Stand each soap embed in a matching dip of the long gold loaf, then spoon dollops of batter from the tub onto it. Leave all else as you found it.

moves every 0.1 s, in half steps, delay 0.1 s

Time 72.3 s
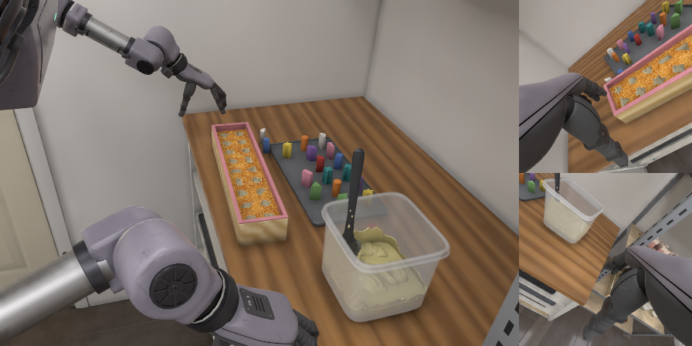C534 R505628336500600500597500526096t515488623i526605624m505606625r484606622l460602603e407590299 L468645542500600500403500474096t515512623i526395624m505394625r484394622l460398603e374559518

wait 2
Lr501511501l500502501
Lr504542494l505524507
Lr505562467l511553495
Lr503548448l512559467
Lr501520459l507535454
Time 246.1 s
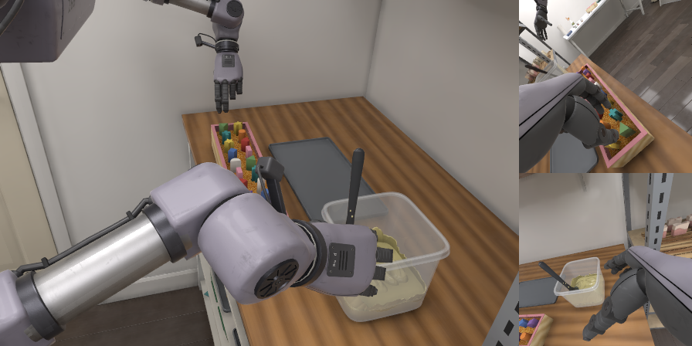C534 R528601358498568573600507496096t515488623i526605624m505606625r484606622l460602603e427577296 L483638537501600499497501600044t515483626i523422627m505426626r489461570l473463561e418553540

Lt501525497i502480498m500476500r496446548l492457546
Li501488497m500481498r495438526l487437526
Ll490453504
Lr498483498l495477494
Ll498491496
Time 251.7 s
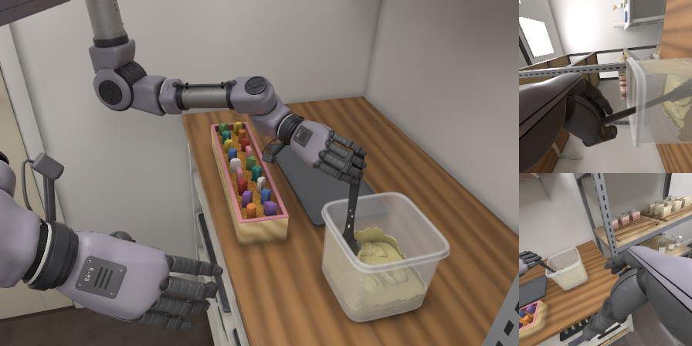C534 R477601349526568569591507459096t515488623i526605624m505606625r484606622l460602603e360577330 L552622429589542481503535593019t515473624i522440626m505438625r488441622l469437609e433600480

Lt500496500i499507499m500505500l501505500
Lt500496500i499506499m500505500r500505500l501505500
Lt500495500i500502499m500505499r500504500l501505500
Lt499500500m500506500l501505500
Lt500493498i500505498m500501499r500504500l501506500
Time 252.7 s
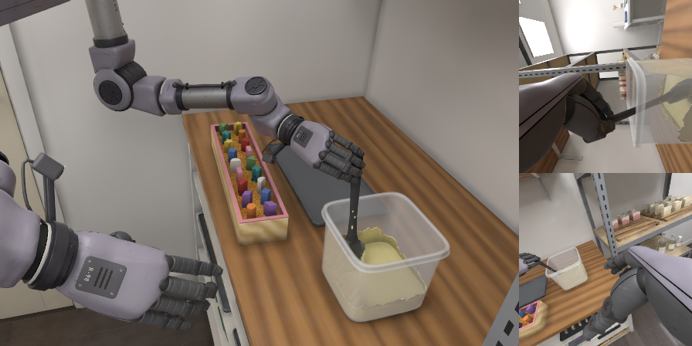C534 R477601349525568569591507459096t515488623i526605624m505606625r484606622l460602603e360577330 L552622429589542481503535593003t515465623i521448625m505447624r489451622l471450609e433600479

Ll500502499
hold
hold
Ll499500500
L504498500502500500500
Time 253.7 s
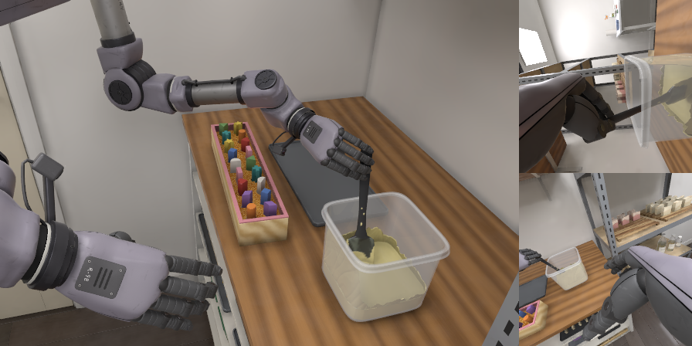C534 R477601349526568569591507459096t515488623i526605624m505606625r484606622l460602603e360577330 L557619427588542479511526596002t515465624i521448625m505448625r489452622l472451609e438599479

L513520513476508501500
L500532504468502504500
L501526484470500503500
L498518462478500501500
L496514462482500501500
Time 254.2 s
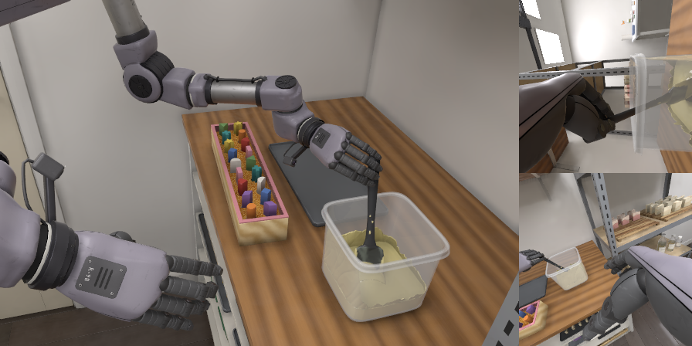C534 R477601349525568569591507459096t515488623i526605624m505606625r484606622l460602603e360577330 L560624426586538467515543589002t515465624i521448625m505448625r489452622l472451609e447598486

L497514488478500503500
L501510524470500505500
L504500550464502504500
L505494556458502504500
L507498560452500504500
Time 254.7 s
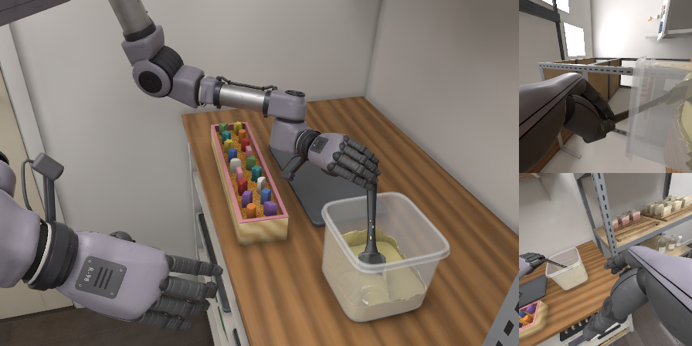C534 R477601349526568569591507459096t515488623i526605624m505606625r484606622l460602603e360577330 L560625428585531458514564575002t515465624i521448625m505448625r489452622l472451609e451596491

L507496562446500503500
L507484556446500503500
L508460550452498504500
L506426536470498503500
L503410530486500501500
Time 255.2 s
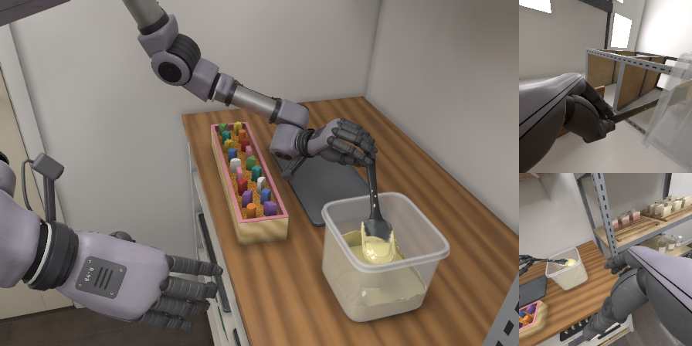C534 R477601349526568569591507459096t515488623i526605624m505606625r484606622l460602603e360577330 L561620442585514449511590542002t515465624i521448625m505448625r489452622l471451609e460592498

L499420520494502500500
L497452512
L500478504
L500494502
hold
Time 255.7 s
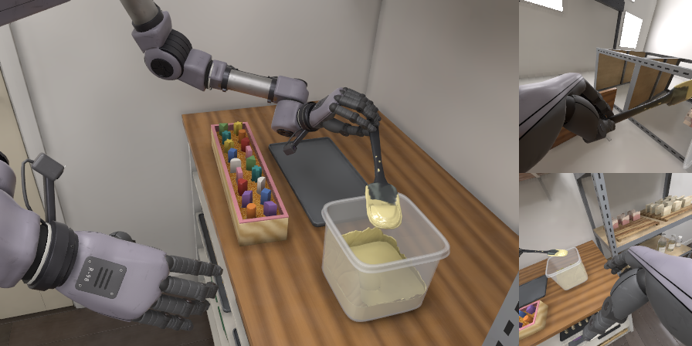C534 R477601349525568569591507459096t515488623i526605624m505606625r484606622l460602603e360577330 L561606446584513448511591539002t515465624i521448625m505448625r489451622l471451609e454592507

hold
hold
hold
hold
hold
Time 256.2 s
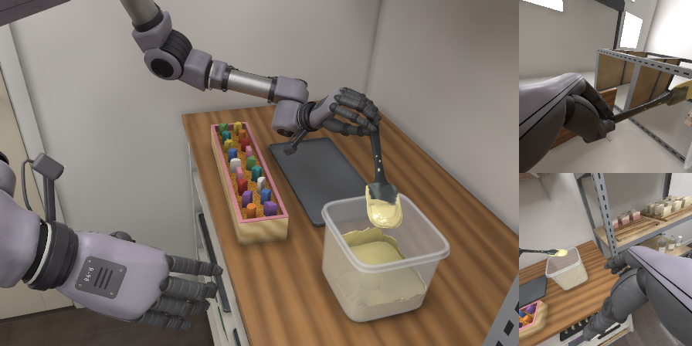C534 R477601349525568569591507459096t515488623i526605624m505606625r484606622l460602603e360577330 L561606446584512448511591539002t515465624i521448625m505448625r489451622l471451609e455592507

hold
hold
Lt505466484i498522489m500507496r500506497l500502499
hold
hold
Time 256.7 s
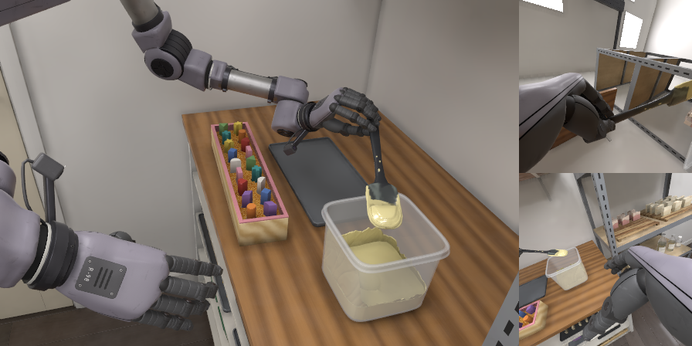C534 R477601349525568569591507459096t515488623i526605624m505606625r484606622l460602603e360577330 L561606446584512448511591539002t516465624i521448625m505448625r489452622l472451609e455592507

L496496508500504500500l499500500
L489494517502510500500
L476488535506524498500
L464482548508536498500
L457476558512546497500
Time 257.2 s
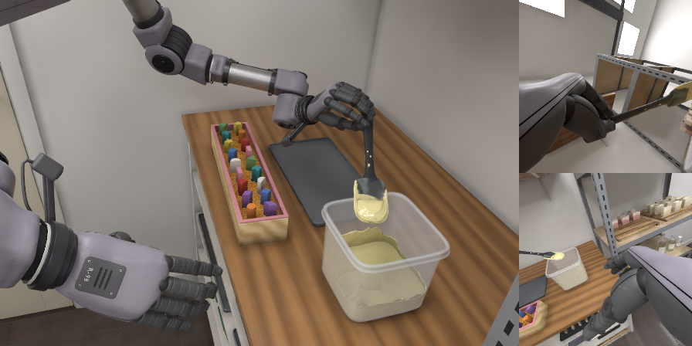C534 R477601349525568569591507459096t515488623i526605624m505606625r484606622l460602603e360577330 L558604450578513439516590540002t516466624i521449625m505448624r489452622l471451609e454591511

L455476560512552497500
L459474556512556495500
L463476552512558493500
L470486549520554499500
L474504543532544510500
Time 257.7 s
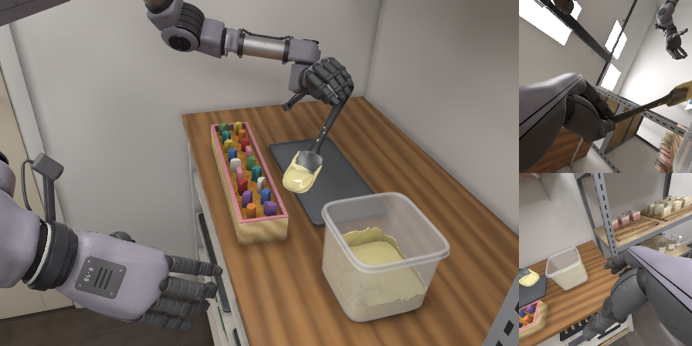C534 R477601349526568569591507459096t515488623i526605624m505606625r484606622l460602603e360577330 L546598464544520412539584538002t516466624i521449625m505448624r489452622l471451609e462582524

L474526531543528520500
L477542521553512525500
L483542513547502522500
L492530510535498514500
L498516504520496507500
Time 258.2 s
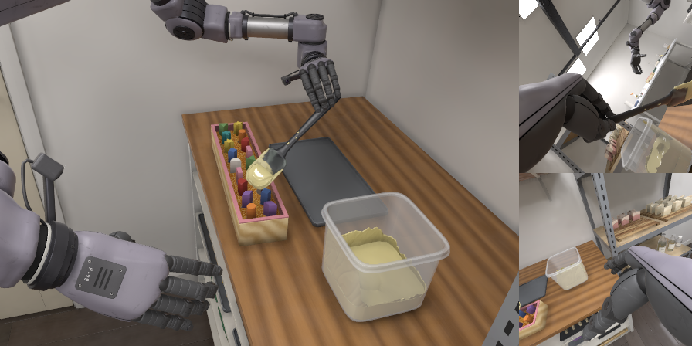C534 R477601349525568569591507459096t515488623i526605624m505606625r484606622l460602603e360577330 L540607470523558421533571562002t516465624i521448625m505448624r489452622l471451609e463577531

L498508502
hold
hold
hold
hold
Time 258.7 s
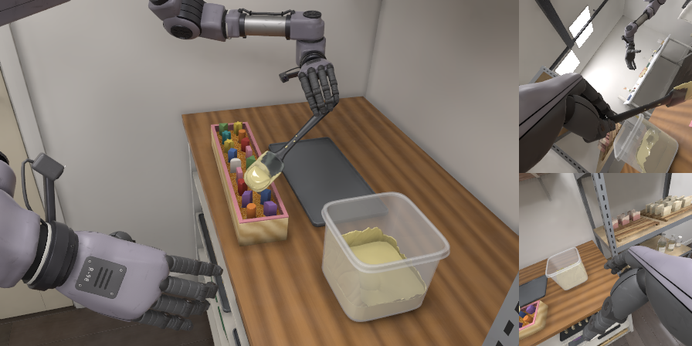C534 R477601349525568569591507459096t515488623i526605624m505606625r484606622l460602603e360577330 L539609471523563426530568567002t516465624i521448625m505448624r489452622l471451609e462577532

hold
hold
hold
hold
hold
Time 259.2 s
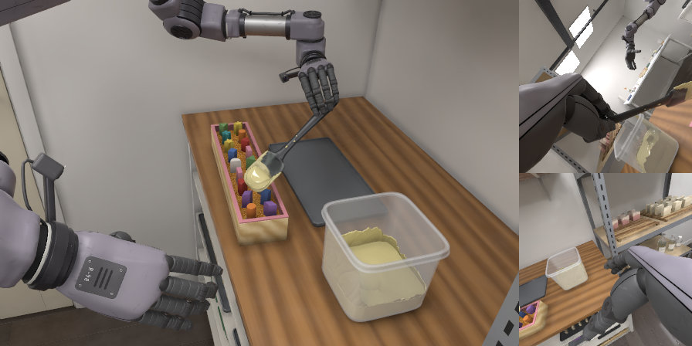C534 R477601349525568569591507459096t515488623i526605624m505606625r484606622l460602603e360577330 L539609471523563425531568567002t516465624i521448625m505448624r489452622l471451609e462577532

L500498498506496504500
L500498498516490509500
L500498496527482517500
L500498492535474522500
L503498488539470522500t504467484i498523488m500506497
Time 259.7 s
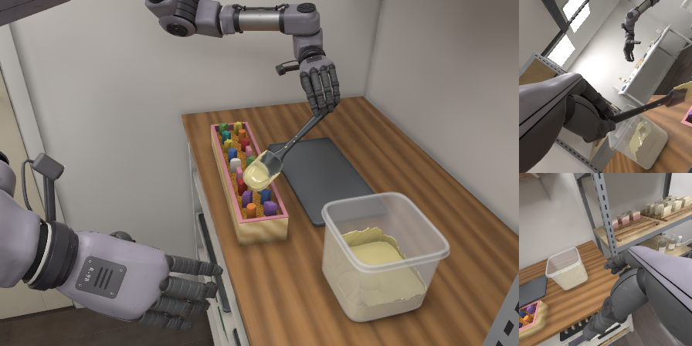C534 R477601349525568569591507459096t515488623i526605624m505606625r484606622l460602603e360577330 L540609471523574437519560578002t516465624i521448625m505448624r489452622l471451609e459576535

L503496488539470522500
L503496486539470520500
L505496488539468520500
L505498488539468520500
L507498486539466520500
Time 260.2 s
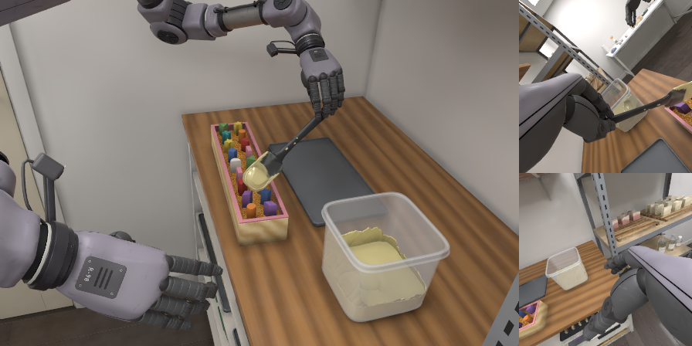C534 R477601349525568569591507459096t515488623i526605624m505606625r484606622l460602603e360577330 L540609469520594473486530594002t516465624i521448625m505448625r489452622l472451609e454580532

L509500484541466520500
L511500483541466520500
L511500483541468520500
L511502485537470520500
L509502484529478515500
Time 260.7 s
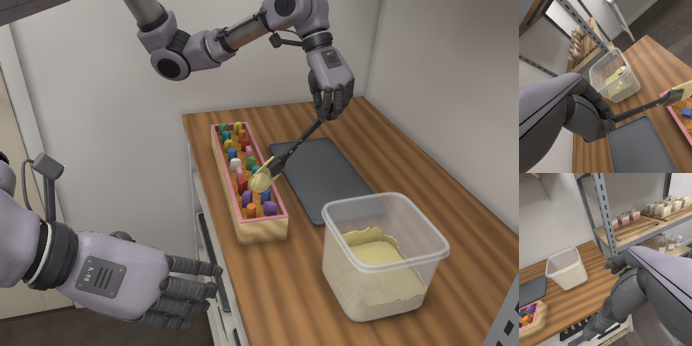C534 R477601349526568569591507459096t515488623i526605624m505606625r484606622l460602603e360578330 L542610467506599511457493590002t516465624i521448625m505448625r489452621l472451609e459592504

L505502488521486511500
L500502494512494507500
hold
hold
hold
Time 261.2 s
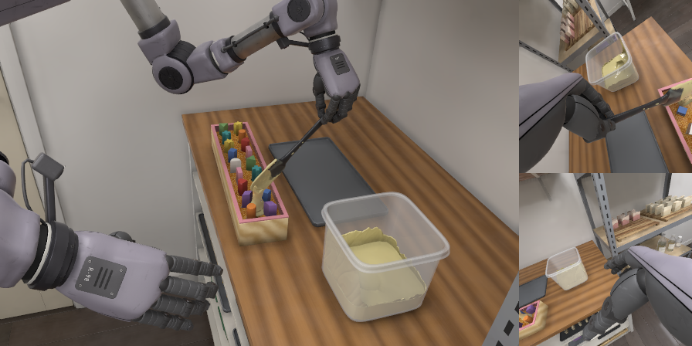C534 R477601349526568569591507459096t515488623i526605624m505606625r484606622l460602603e360577330 L543610465498597523450479584002t516465624i521448625m505448624r489452621l472451609e463592487

L500500500t503467484i498523487r500504498
hold
hold
hold
hold
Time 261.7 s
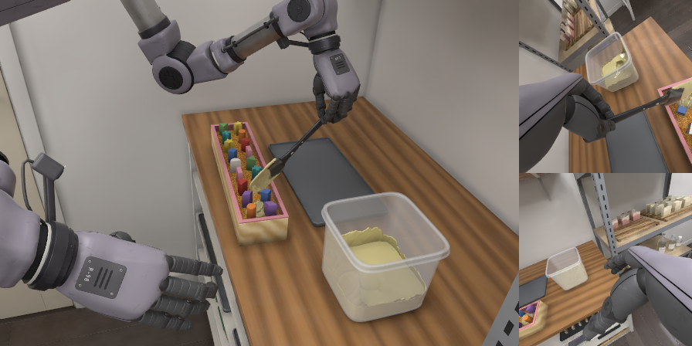C534 R477601349525568569591507459096t515488623i526605624m505606625r484606622l460602603e360577330 L543610465498597523450479584002t516465624i521448625m505448624r489452621l472451609e463592487

hold
hold
hold
hold
hold
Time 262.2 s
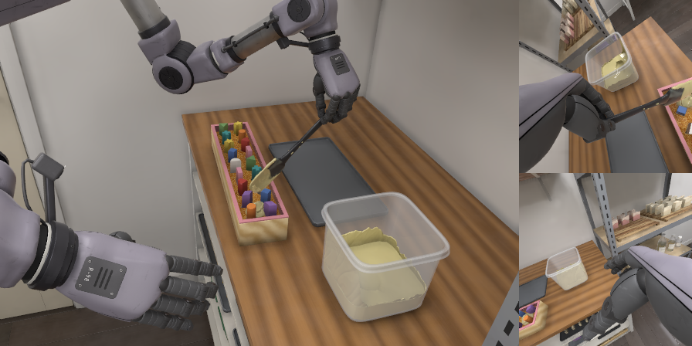C534 R477601349525568569591507459096t515488623i526605624m505606625r484606622l460602603e360577330 L543610465498597523450479584002t515465624i521448625m505448624r489452621l472451609e463592487

hold
hold
L498498504494504498500
L496498508486510493500
L491498518475520487500
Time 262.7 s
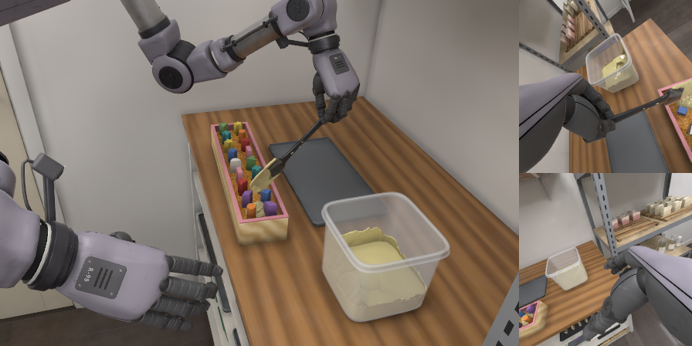C534 R477601349525568569591507459096t515488623i526605624m505606625r484606622l460602603e360577330 L542610466499598520451482585002t515465624i521448625m505448624r489452621l472451609e463592488

L489496521465530482500
L487494521459536480500
L489492517455536480500
L491492514451536478500
L493490514451536478500
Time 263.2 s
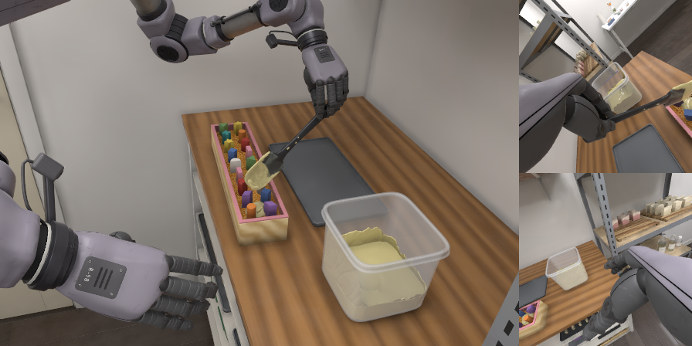C534 R477601349525568569591507459096t515488623i526605624m505606625r484606622l460602603e360577329 L540608469517598486477517596002t515465624i521449625m505448624r489452621l472451609e456587520

L498486510453534478500
L500480508451532476500
L502470504447528471500
L504458498446522467500
L505446488444516459500
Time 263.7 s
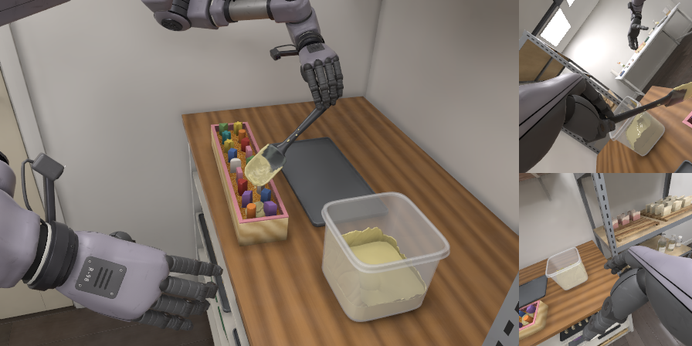C534 R477601349525568569591507459096t515488623i526605624m505606625r484606622l460602603e360577329 L540603469527577442511557581002t515465624i521449625m505448625r489452622l472451609e455574539

L505444476446508455500
L516454461456490458500
L529470445470472464500
L547486438485460475500
L563494439493456482500
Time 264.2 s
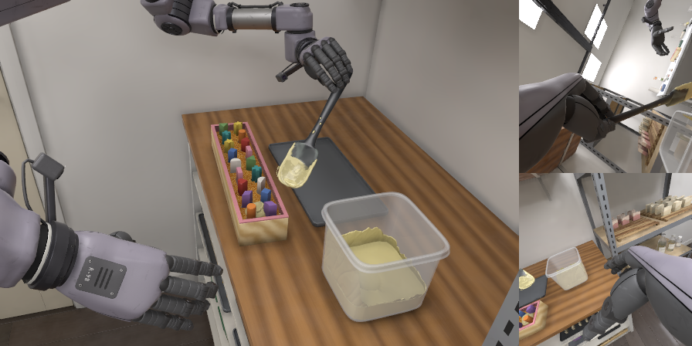C534 R477601349525568569591507459096t515488623i526605624m505606625r484606622l460602603e360577330 L545590459553538424531574559002t515466624i521449625m505448625r489451622l471451609e456576537

L575494440497456486500
L575496440498458490500t504467484i498523487m500505498r500504498
L573496444504462492500
L565504451510470493500
L540534464520482495500
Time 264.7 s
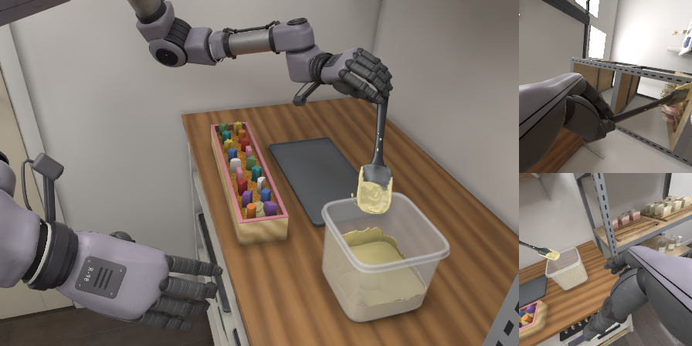C534 R477601349526568568591507459096t515488623i526605624m505606625r484606622l460602603e360578330 L565589445579531448516572568002t515465624i521449625m505448625r489451622l471450609e456588517

L513568475528492495500
L497582478536498498500
L495570474540500496500
L496550462546500496500
L496538456548500496500
